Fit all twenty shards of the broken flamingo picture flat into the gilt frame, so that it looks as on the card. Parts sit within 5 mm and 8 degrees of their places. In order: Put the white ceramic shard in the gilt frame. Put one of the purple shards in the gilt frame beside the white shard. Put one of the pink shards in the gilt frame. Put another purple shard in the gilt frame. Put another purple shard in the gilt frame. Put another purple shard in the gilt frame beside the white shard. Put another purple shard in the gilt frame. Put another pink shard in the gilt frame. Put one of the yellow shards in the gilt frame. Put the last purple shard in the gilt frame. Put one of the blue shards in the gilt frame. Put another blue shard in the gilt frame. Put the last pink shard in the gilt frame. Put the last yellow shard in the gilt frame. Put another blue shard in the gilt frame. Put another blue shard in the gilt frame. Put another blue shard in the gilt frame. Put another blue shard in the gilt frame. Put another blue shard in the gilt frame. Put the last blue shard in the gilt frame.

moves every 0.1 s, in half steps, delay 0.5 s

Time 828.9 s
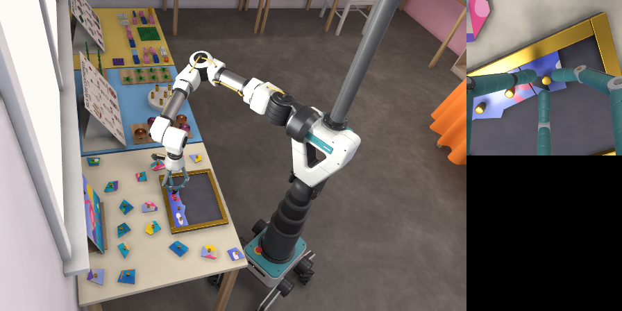C546 R486821496500600500559500581021t500483699i515508700m485508700e505721579

R614498392500460500500e441490381
R617498389500460500500
R619498391500460500500
R619496391500460500500
R619498391500460500500e469500338
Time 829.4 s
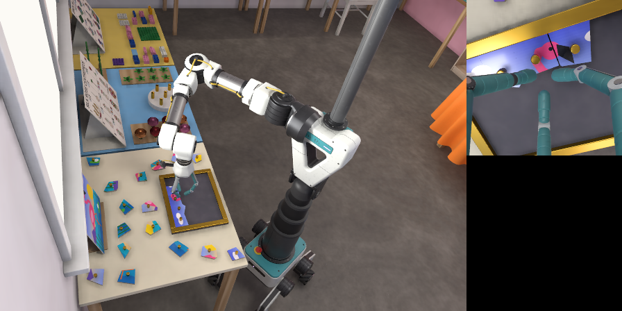C546 R498819485500600500548500588022t500483699i515508700m485508700e501720572

R619498389498460499500e481498333
R619498389499460498500
R619498389499462498500
R619498391500462500500
R610504399500464500500
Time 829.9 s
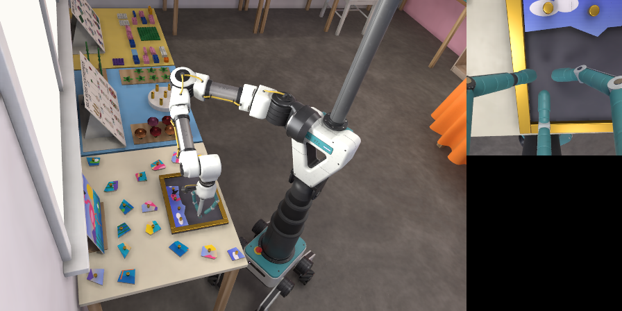C546 R521819463499600501521500598022t500483699i515508700m485508700e489719543

R594512413498468499500e534514373
R571520436498476499500
R546522459498484499500
R527518478
R513510491
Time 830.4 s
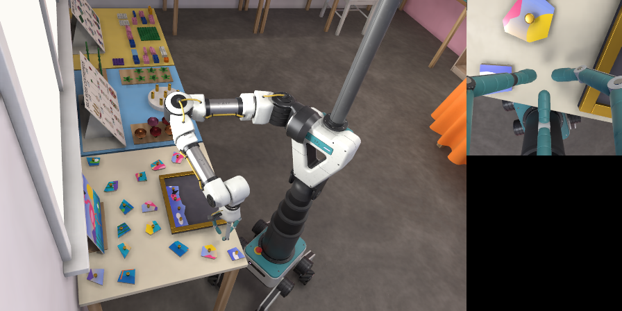C546 R544819440500600501493499600022t500483699i515508700m485508700e487720506

hold
hold
hold
R502508501
R502516501
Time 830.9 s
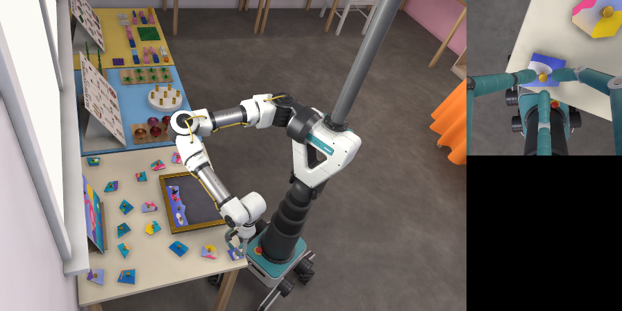C546 R556823428500600501479499598022t500483699i515508700m485508700e493723485

R504524501
R502522499t500503500i497499500m503498500
R502516499t500505500i495498500m505497500
R502510499
Rt500505500i495497500m505497500
Rt500505500i495497500m505497500
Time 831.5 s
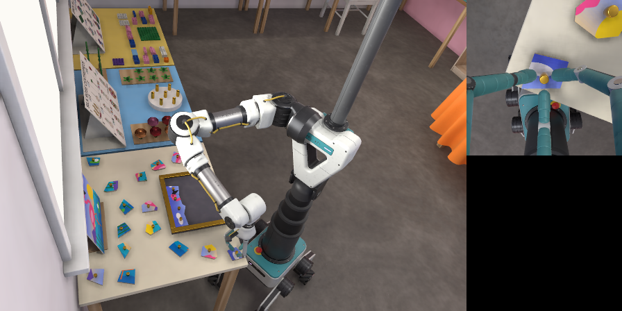C546 R556824428500600500479500598022t500483699i515508700m485508700e493724485

Rt500505500i499499500m501500500
Rt500502499i496497498m505497498
Rt500506497i490494495m510494495
Rt500507496i488493494m512493494
Rt500508497i489494495m512494495
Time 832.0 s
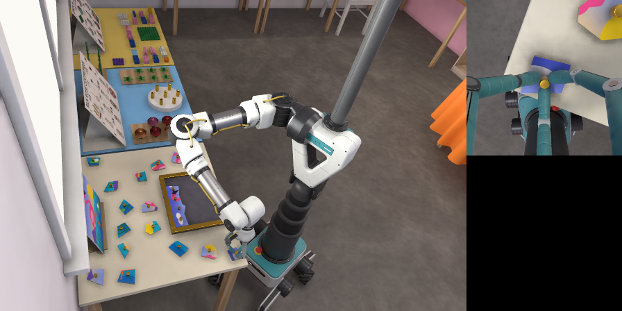C546 R556828428500600500479500598010t500489700i510506700m490506700e494726484

R502496501i489494496
R502482501m511495496
R501464502
R498452506
R490448514
R473452532500502500500
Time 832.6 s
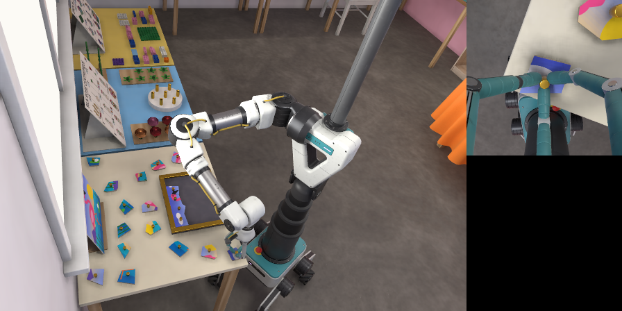C546 R556828428500600500479500598008t500490699i509505699m491505699e494726484

R452460553500504500500
R429474578500506500500e465476621
R412486596500506500500e466480650
R402494610500506500500e475484669
R399498614502508501500
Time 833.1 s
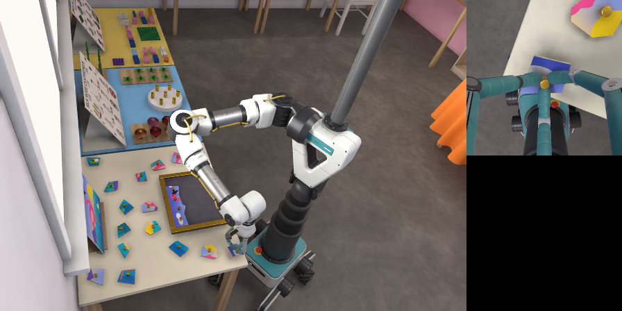C546 R555822429500600500479500598008t500490699i509505699m491505699e493723486

R398498615502508501500
R398498615502508501500
R396498615502508501500
R398496615502508501500
R398498615502508501500
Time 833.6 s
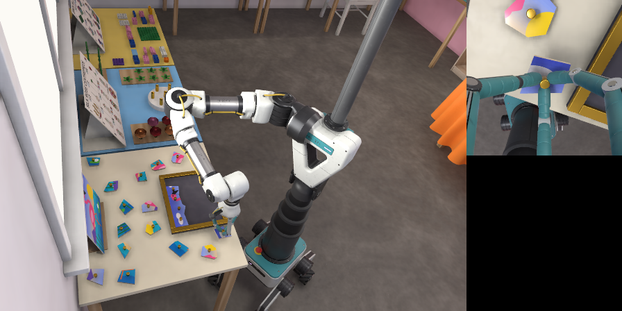C546 R539817447500600499483501599008t500490699i509505699m491505699e487718510

R399498614501508502500
R397498613499508502500
R397498613499508502500
R396498615
R399496614502506501500
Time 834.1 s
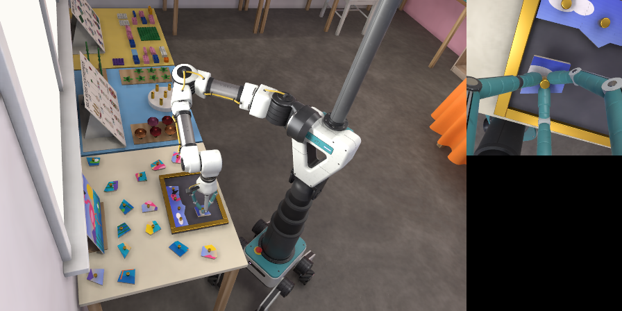C546 R517817471501600500489500599008t500490699i509505699m491505699e490718548

R413496601502506501500e563510575
R429498580502506501500e551510557
R452506553
R470514533501502502500t500507498i488495496
R487524517
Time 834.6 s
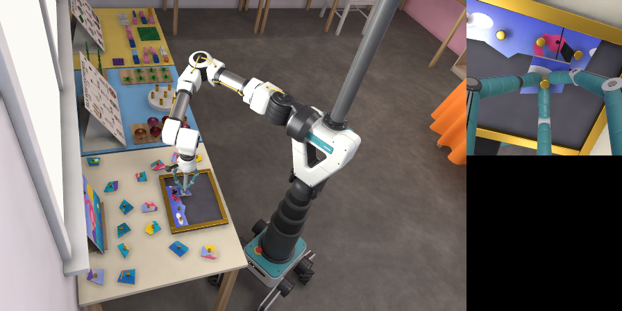C546 R496817494501600499494501600008t500490699i509505699m491505699e504720578

R496528507
R501520502
hold
hold
hold
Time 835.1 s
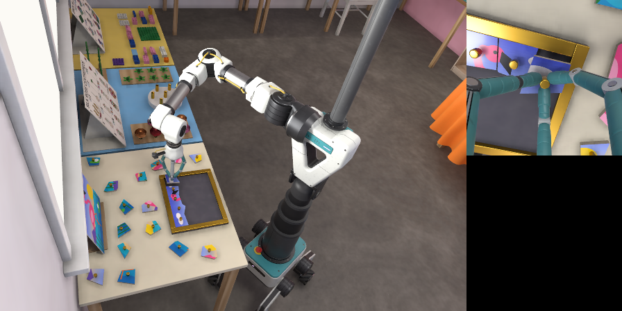C546 R484818508501600500497500600008t500490699i509506699m491505699e514722589

R502502499
R503508497
R503514497
R502516499
R502514501
R502508501t500505498i491495496m508496497
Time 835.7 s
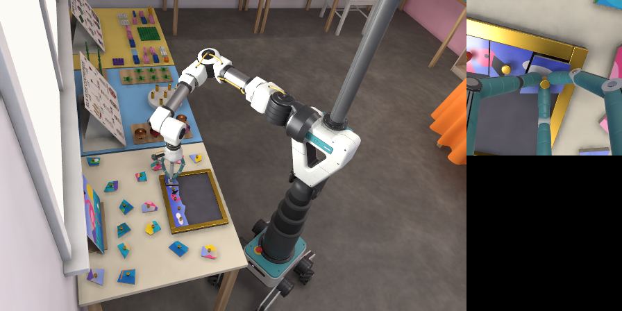C546 R483822509500600500497500600008t500490699i509506699m491505699e513722588

Rt500502499i497498499m503499499
R502496499t500499500i501500500m499500500
Rt500499500i501501500m499501500
Rt500498500i502501500m499501500
Rt500498500i502501500m498501500
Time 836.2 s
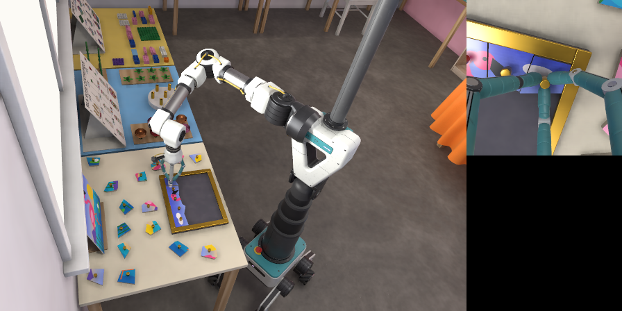C546 R483825508500600500497500600008t500490699i509506699m491505699e512722587

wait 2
Rt500499500
R502488501t500496501i503501500m497502500
R502472501
R501462496500498500500
R499460489499496502500t500499500
R491470471501488504500
R480482445502480507500
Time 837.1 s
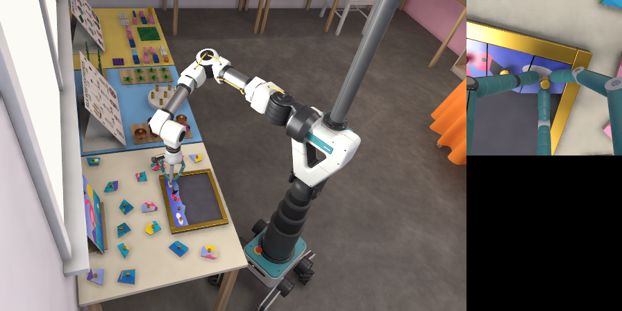C546 R483825508500600500497500600015t500486699i512508700m488507700e512722587

R467492416504468509500
R454496386505458512500
R447498368504452516500e421482379
R443498358504450518500e426478368
R442496356502452517500
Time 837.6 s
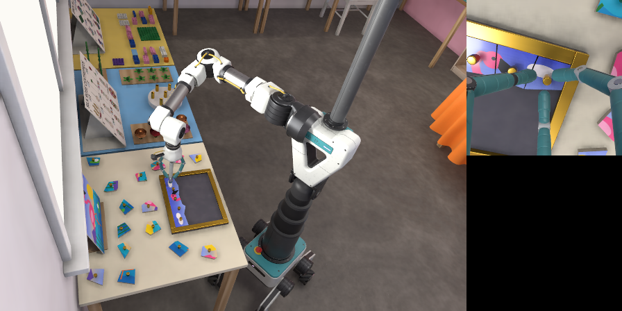C546 R482819506499600500493500600022t500483700i515509700m485509700e512722587

R442496356500452516500
R442496356498454516500
R441498358498456516500
R441498358496460515500e474498381
R441496358496462514500
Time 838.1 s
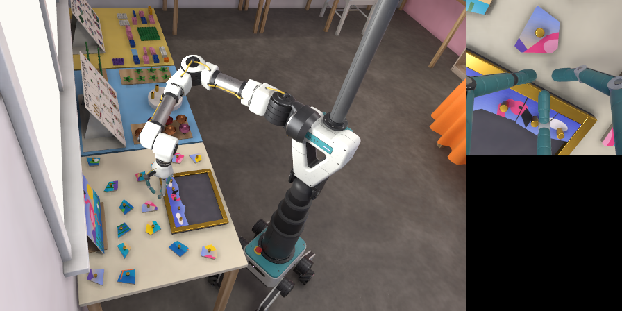C546 R471819482490599502464495593022t500483700i515508700m485509700e497719567

R439496357496464514500
R439496357495466511500
R439498357495468511500
R439498359495472511500
R439496357495476509500
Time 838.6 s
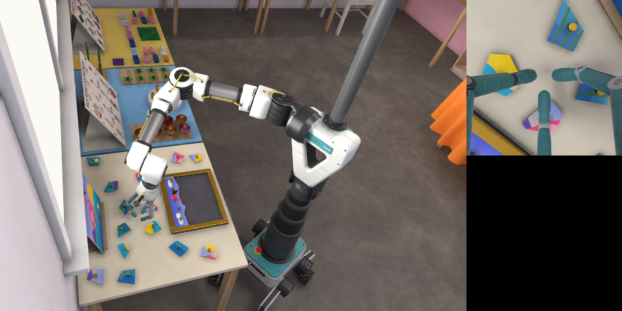C546 R457819453480598497438490578022t500483700i515508700m485509700e488717540

R439496357495480509500
R444502369496484507500
R454508388497488505500
R466514418
R477516446497496503500
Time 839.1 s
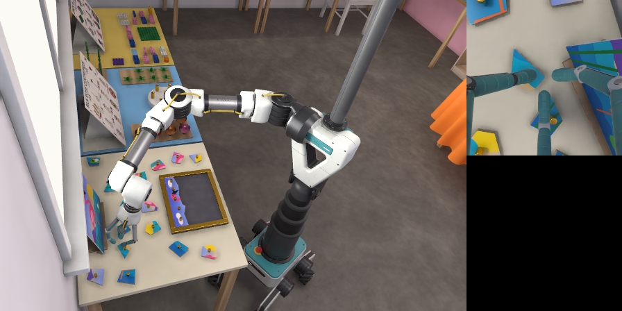C546 R443819423475596489423487562022t500483700i515508700m485509700e486719514

R487512470
hold
hold
hold
hold
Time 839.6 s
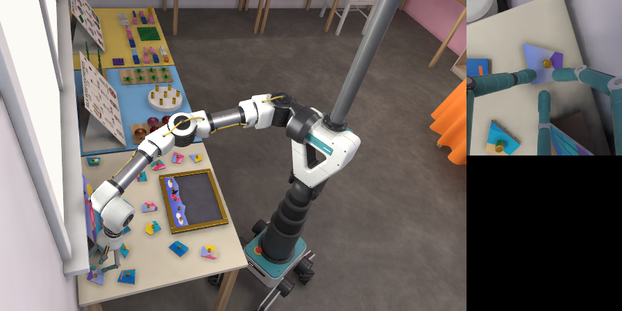C546 R433820400474595486418485555022t500483700i515508700m485509700e493727488

hold
hold
hold
R505496503
hold
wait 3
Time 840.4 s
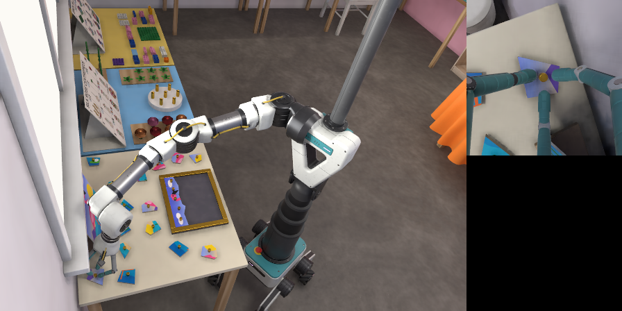C546 R431822396473595485417485554022t500483700i515508700m485509700e495730482

R500506500
R499518498
R497526497
R497526497t500503500i497498500m503498500
R499518498t500506500i495497500m505497500
R500510500
Rt500506500i495497500m505497500
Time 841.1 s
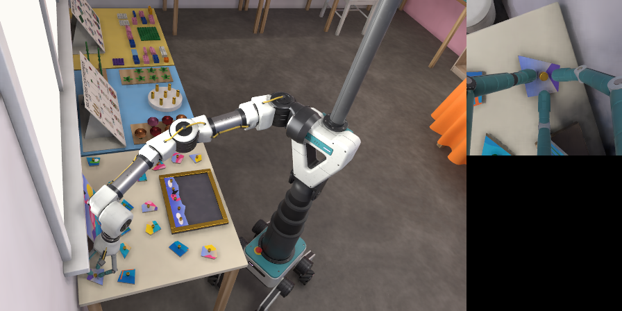C546 R431822396473595485417485554022t500483700i515508700m485509700e495730483

Rt500506500i495497500m505497500
Rt500501500i499499500m501500500
Rt500505498i494497497m506496497
R502498501t500509496i488494495m512493495
Rm512493495
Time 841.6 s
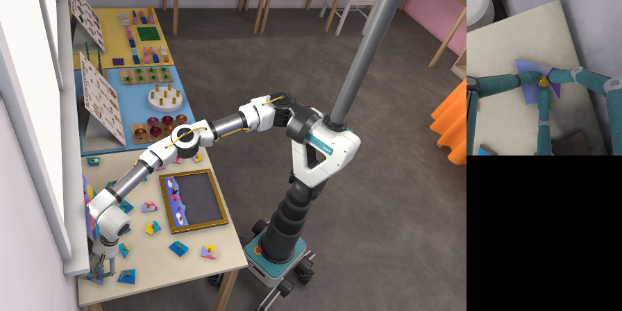C546 R429827396473595485417485554012t500488700i511506700m489506700e497734480

hold
Ri489493495m511493495
R508488502
R511472505
R517456507
